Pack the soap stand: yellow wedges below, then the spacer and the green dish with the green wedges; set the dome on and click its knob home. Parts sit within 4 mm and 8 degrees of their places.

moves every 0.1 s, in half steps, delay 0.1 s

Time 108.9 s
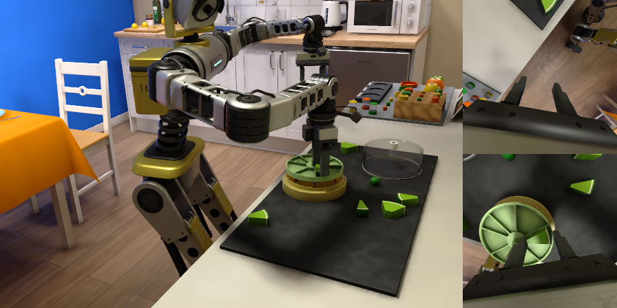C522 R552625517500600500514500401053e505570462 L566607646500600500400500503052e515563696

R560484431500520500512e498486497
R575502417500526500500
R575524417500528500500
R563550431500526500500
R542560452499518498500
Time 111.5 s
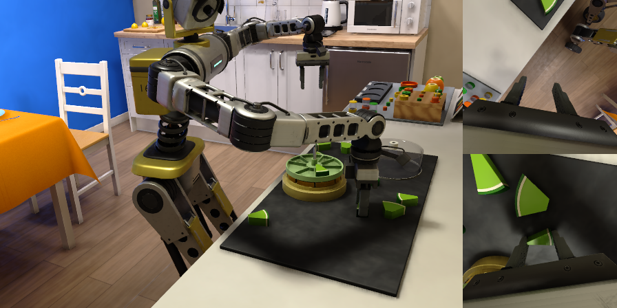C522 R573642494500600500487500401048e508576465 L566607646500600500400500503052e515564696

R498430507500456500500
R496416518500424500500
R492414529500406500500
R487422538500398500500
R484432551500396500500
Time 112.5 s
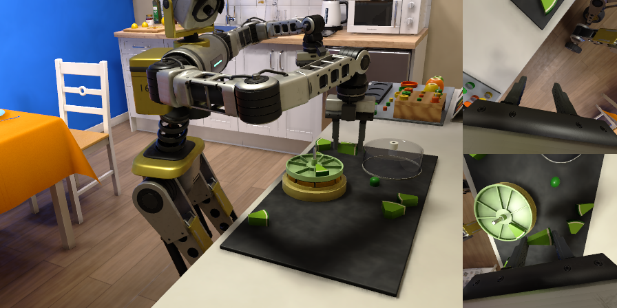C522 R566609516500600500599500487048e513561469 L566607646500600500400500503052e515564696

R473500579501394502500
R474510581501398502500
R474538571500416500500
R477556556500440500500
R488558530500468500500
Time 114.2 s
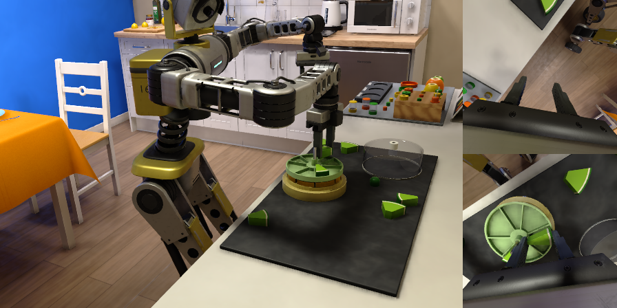C522 R558625538500600500566500575048e520570477 L566607646500600500400500503052e516564696

R500516500
R500514500
R500510500
R500506500
R500504500
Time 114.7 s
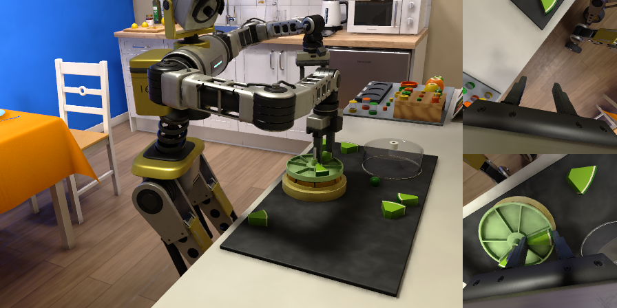C522 R558628538500600500566500575048e520572477 L566607646500600500400500503052e516564696

hold
hold
R500500500500500500510
R500500500500500500505
R500496500
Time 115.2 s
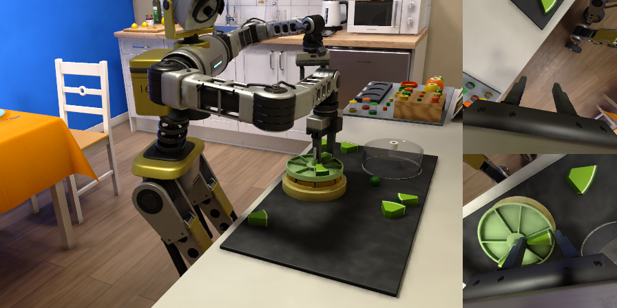C522 R558628538500600500566500575053e520572477 L566607646500600500400500503052e516564696

R501476502
R501450502
R495418494500504500500
R482398481500510500500
R457404455500518500500
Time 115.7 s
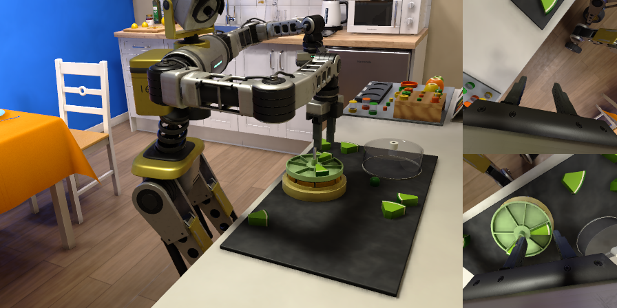C522 R557612537501600500569500573053e519564476 L566607646500600500400500503052e516564696

R435426429501526502504
R420452410501532502500
R412476403500534500505
R408496402498534501500e385498420
R408512402500534503503
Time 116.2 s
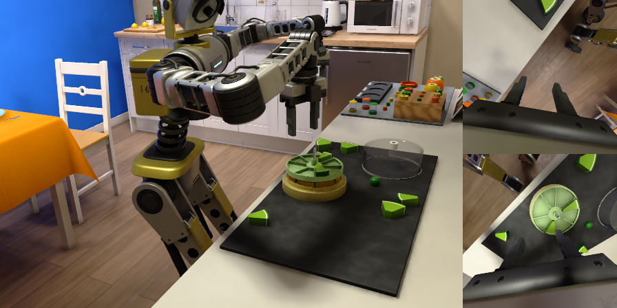C522 R536601514501600500586499551062e496560455 L566607646500600500400500503052e516564696

R410530403500534503500
R413550408500534503500
R422568416500534503500
R431586427498532501500
R448600446500526500500
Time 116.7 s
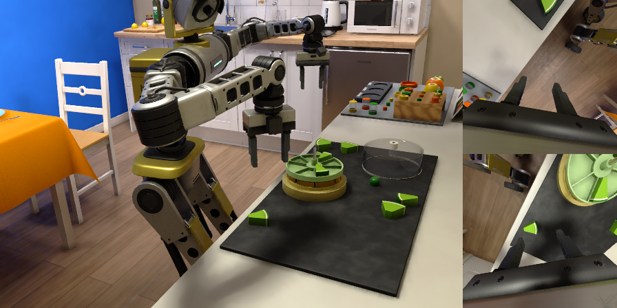C522 R514615491500600500598500522065e458566445 L566607646500600500400500503052e515564696

R467604465500518500500
R484586482
R495558494
R500530500500502500500
R500514500
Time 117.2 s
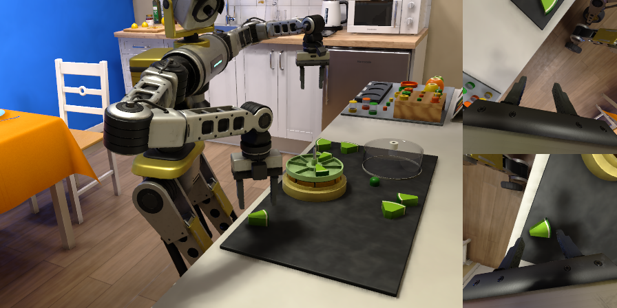C522 R510635486500600500599500514065e451568446 L566607646500600500400500503052e515564696

R500506500
hold
hold
hold
R503512500
R503526500500498500500
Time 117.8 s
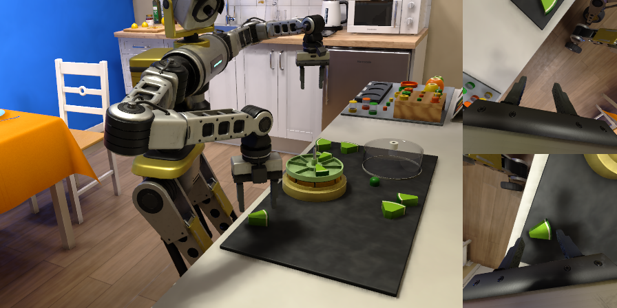C522 R510636486500600500599500513065e451569446 L566607646500600500400500503052e515564696

R502530499
R500528500
R500520500
R500512500
R500506500
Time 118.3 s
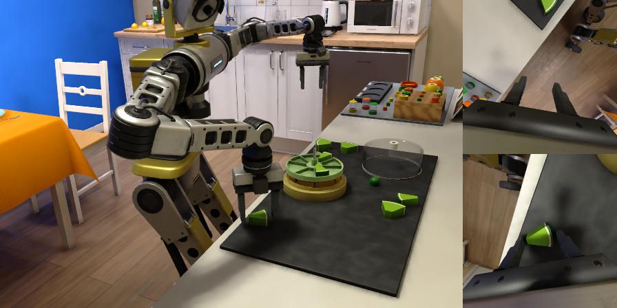C522 R510643486500600500599500514065e453570446 L566607646500600500400500503052e515564696

R500502500500500500460
R500500500500500500460
R500500500500500500460
R500500500500500500490
R500496500500500500490
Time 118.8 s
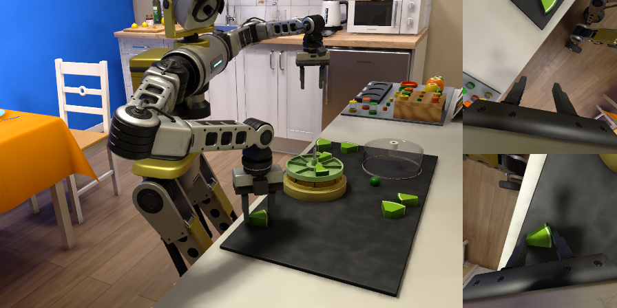C522 R510643486500600500599500514048e453570446 L566607646500600500400500503052e515564696

R500476500500500500490
R502452503
R514420512
R528398524500498500500
R548396542498494501500e577484498 Le500502500
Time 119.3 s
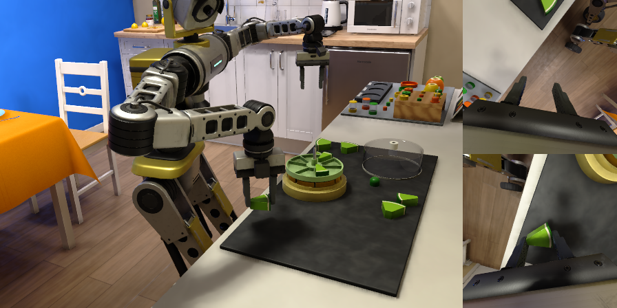C522 R513627488501600500599499515048e455568445 L566607646500600500400500503052e515564696

R564408557498494501500e614480503
R581424569500496500500
R589440578500496500500
R592456583500494500500
R596468585500494500500
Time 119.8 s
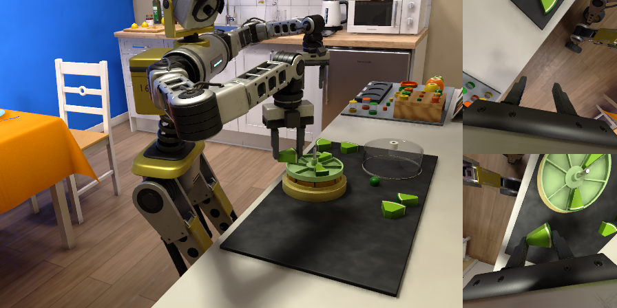C522 R534608507500600499598501520048e489563452 L566607646500600500400500503052e516564696

R597482586502496499500
R597494586502496499500e602484576
R594510582500496497500e589494578
R584524572500496497500e572508573
R554548550e542518548
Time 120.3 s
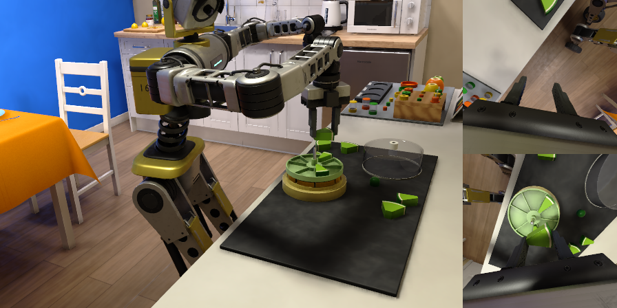C522 R559607529499600500597501523048e516562472 L566607646500600500400500503052e515563696

R524566522e518530519
R508566504e501534502
R500550500
R496532498
R499516498
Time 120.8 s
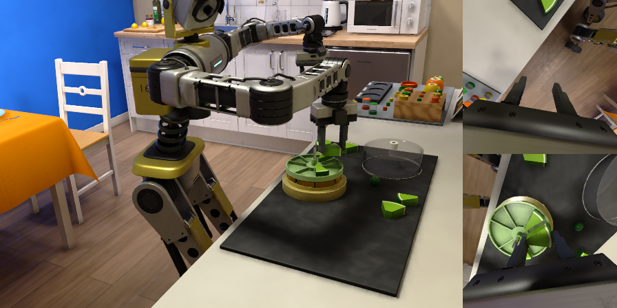C522 R562621532500600500597500524048e518568475 L566607646500600500400500503052e516564696

hold
R500502500
hold
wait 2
R499508498
R497516500
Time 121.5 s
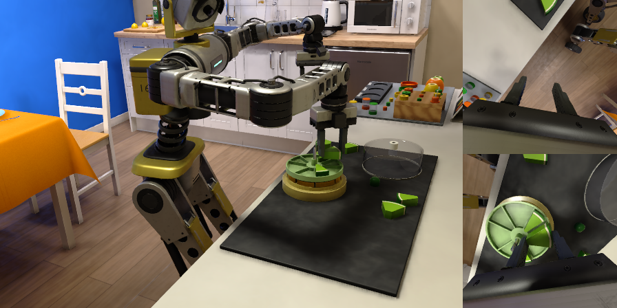C522 R562623532500600500597500524048e518569475 L566607646500600500400500503052e516564696

R497520500
R499520498
R499516498
R500512500
R500510500
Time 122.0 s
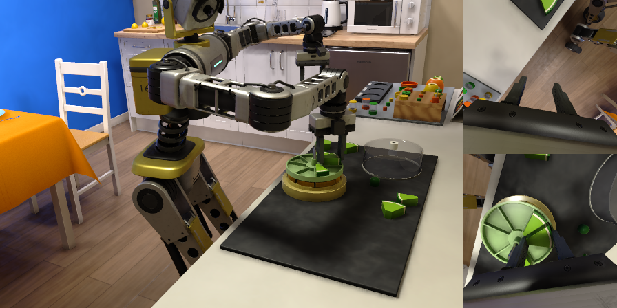C522 R561627532500600500597500524048e518571474 L566607646500600500400500503052e516564696

R500508500
hold
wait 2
R500500500500500500510
R500500500500500500505
hold
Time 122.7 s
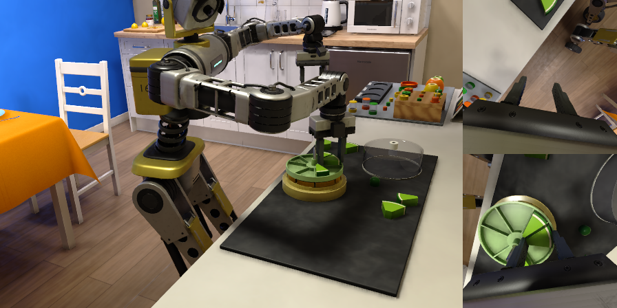C522 R562628532500600500597500524056e518571475 L566607646500600500400500503052e516564696

R500500500
R503490500
R503470500
R502442499
R501414494
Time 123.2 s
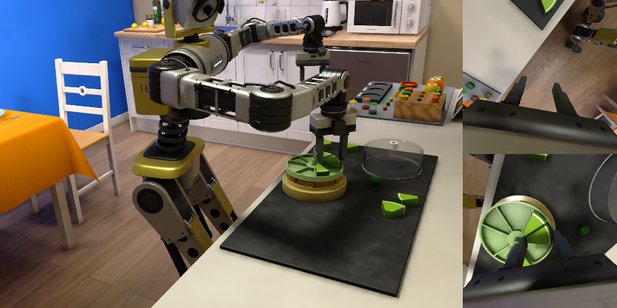C522 R562624532500600500597500524053e518568474 L566607646500600500400500503052e516564696

R489406476 L504500489500498500500
R467416447 L511502471500496500500
R448440424 L520506447500484500500
R437462409 L529514420500468500500e566490461
R432480403 L536522403500454500506
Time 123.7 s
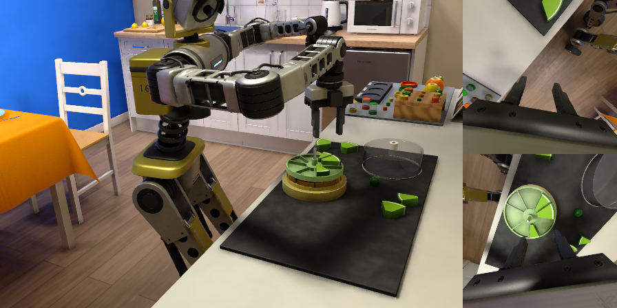C522 R554604519501600500597499524053e506560462 L569608638499600500400499494052e525563691

R430492400 L540528395502446499500
R430502400 L539536394500444500511
R430506400 L539540394499444498500
R428510401 L539544397499442498500
R428512401 L537550398499442498500
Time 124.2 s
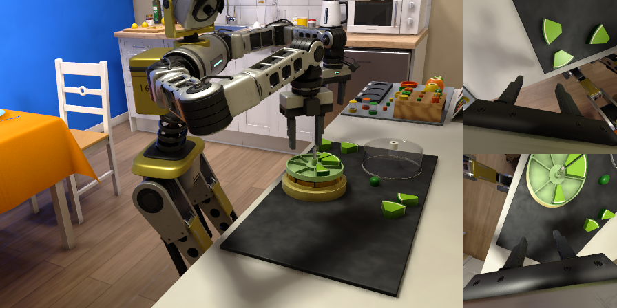C522 R535602493500600500597499524053e477563448 L580617610499600500415500447065e547565670

R428512401 L534558410500450497500e547518418
R428514401 L529564427500464500500e534518430
R431512404 L519560452499478498500e520524451
R432512406 L510548480
R441508417 L503530498
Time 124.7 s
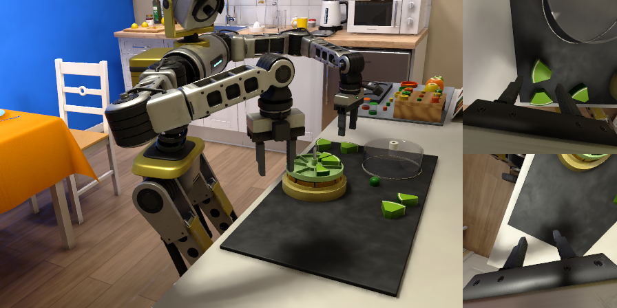C522 R516606466500600501597499524053e445564446 L587632590500600500438500422065e555570654

R454506434e441506513 L500516503
R472502458e468506507 L501506502
R488500481e487504503
L500500500
hold
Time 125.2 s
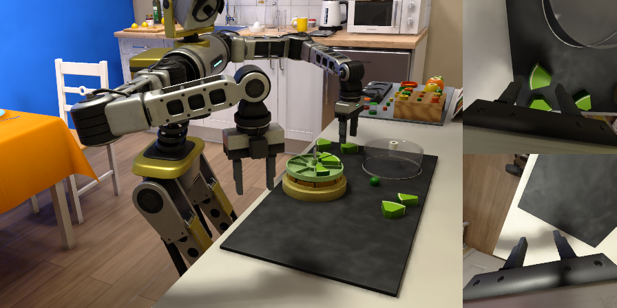C522 R508607454500600500597500524053e437564449 L587635590500600500438500422065e555572655

R501500502
hold
L500502500
L500512500
L500526500
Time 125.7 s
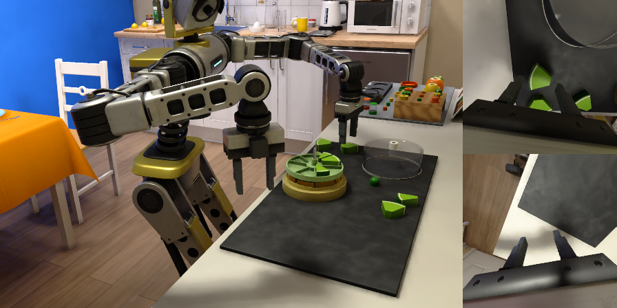C522 R508607454500600500597500524053e437564448 L587636590500600500438500422065e555572654

L500530500
L500528500
L500520500
L500512500
L500506500
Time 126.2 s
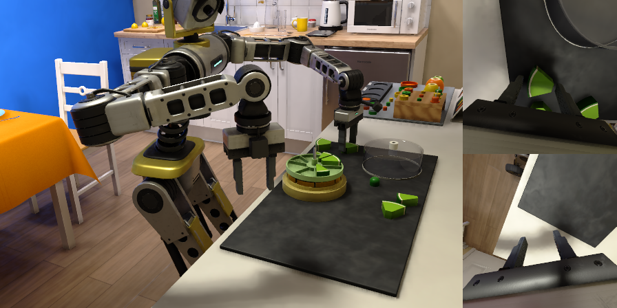C522 R508607454500600500597500524053e437564448 L587643590500600500438500422065e555575654

L500504500500500500460
L500502500500500500460
L500500500500500500460
L499500498500500500490
L499496498500500500490
L499480498500500500490
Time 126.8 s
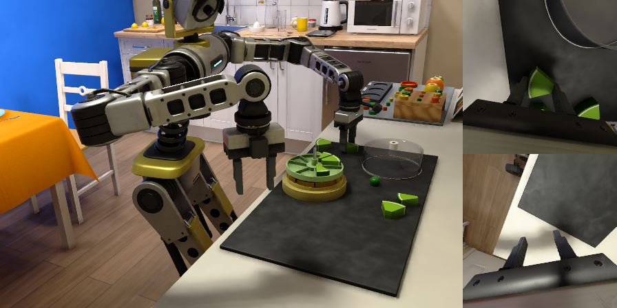C522 R508607454500600500597500524053e437564448 L587643590500600500438500422047e555575654

L499456496500504500500
L495428484500520500500
L489408466500538500500
L476408440500556500500e517454459
L467420419501566502500
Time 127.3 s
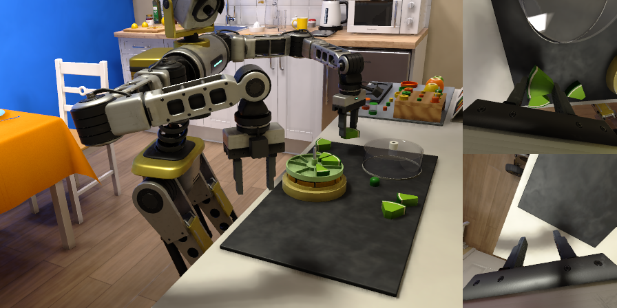C522 R508607454500600500597500524053e437564448 L584624583500600500420500440047e557567650

L462436403501570502500
L461450394500572500500
L458464391500572500500
L456474388500572500500
L454484386497572500500
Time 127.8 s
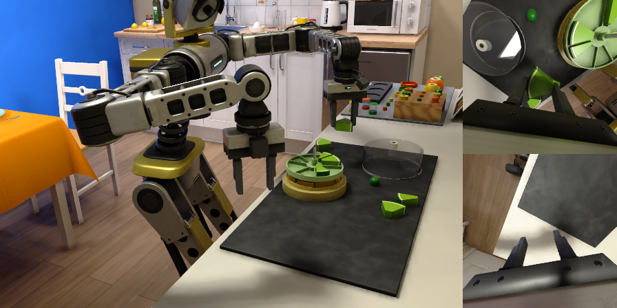C522 R508607454500600500597500524053e437565448 L573611555500600501400500503047e560560625

L454494386497572500500
L456504388500568500500
L457514392500560500500
L464530414499542498500
L475542441499522498500
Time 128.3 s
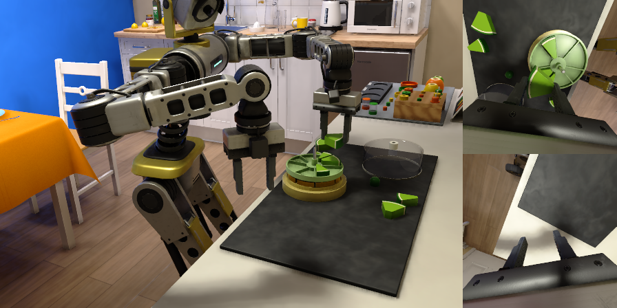C522 R508607454500600500597500524053e437565448 L561614526500600501418499557047e554562598

L488544471
L495538494498502501500
L498526501
L500514503
L500504500
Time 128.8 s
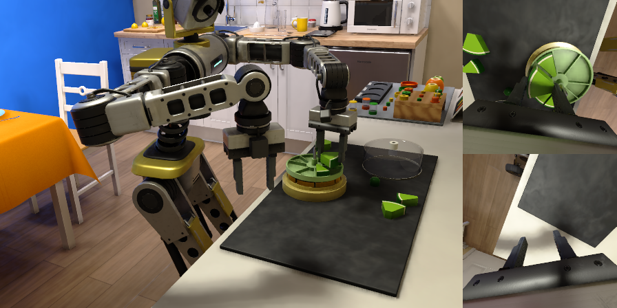C522 R508607454500600500597500524053e437565448 L560622523500600500420500560047e552566594

hold
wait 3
L500508500
L500516500
L500520500
L500518500
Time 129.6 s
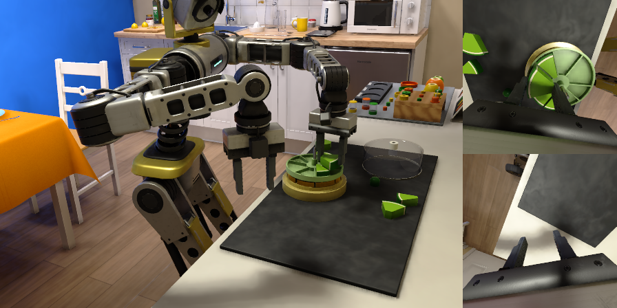C522 R508607454500600500597500524053e437565448 L560624523500600500420500560047e552568594

L500516500
L500514500
L500510500
L500506500
L500504500
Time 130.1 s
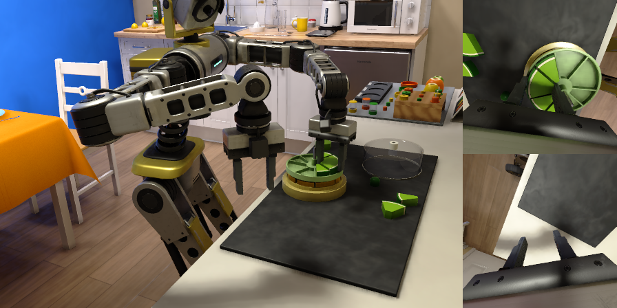C522 R508607454500600500597500524053e437565448 L560628523500600500420500560047e552569594

hold
hold
L500500500500500500510
L500500500500500500505
L500496500
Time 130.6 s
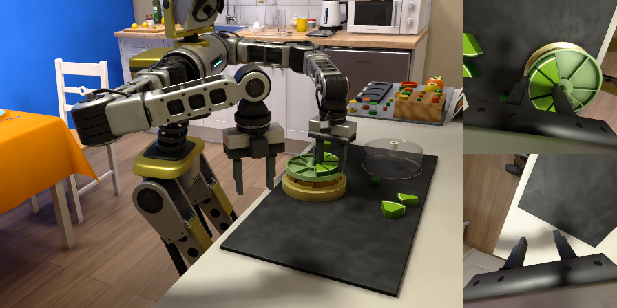C522 R508607454500600500597500524053e437565448 L560629523500600500420500560057e552569594

L500478500
L503454500
L505424506500494500500
L505402519500486500500
L502406552500470500500
